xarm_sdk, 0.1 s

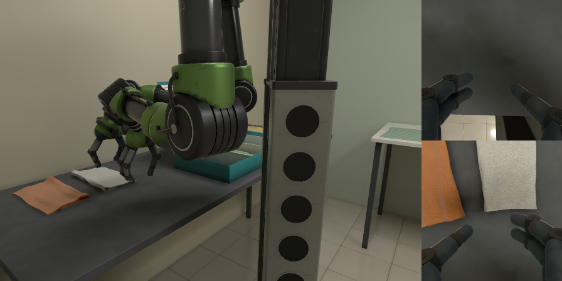R 436 -176 115, 20 -17 -97, -60 -80 2, 50, tips 0 -34 145, 12 33 147, -12 33 147. L 285 -64 116, 12 -6 -99, -59 -81 -2, 50, tips 0 34 146, 12 -33 147, -12 -33 147. Base. Camera -4 683 399, 11 -97 -23, -99 -11 0
right.set_servo_cartesian([436.1, -175.9, 115.5, 179.1, -14.9, -36.7])
right.set_gripper_position(339)
right.move_thumb(0.0, -34.2, 145.4)
right.move_index(11.5, 33.0, 146.6)
right.move_middle(-11.5, 33.2, 147.0)
left.set_servo_cartesian([285.2, -63.7, 116.0, -178.8, -7.9, -36.5])
left.set_gripper_position(337)
left.move_thumb(0.0, 33.9, 145.8)
left.move_index(11.5, -33.2, 146.6)
left.move_middle(-11.5, -33.3, 146.6)
base.move(0.0, 0.0, 0.0)

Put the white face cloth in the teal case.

right.set_servo_cartesian([449.0, -183.2, 116.0, 179.2, -14.0, -36.2])
right.set_gripper_position(281)
right.move_thumb(0.0, -26.7, 143.9)
right.move_index(11.5, 27.5, 145.6)
right.move_middle(-11.5, 26.7, 146.0)
left.set_servo_cartesian([297.6, -71.5, 115.6, -178.7, -7.6, -36.2])
left.set_gripper_position(286)
left.move_thumb(0.0, 26.9, 144.3)
left.move_index(11.5, -28.2, 146.1)
left.move_middle(-11.5, -28.3, 146.1)
base.move(-0.2, -0.1, 0.0)
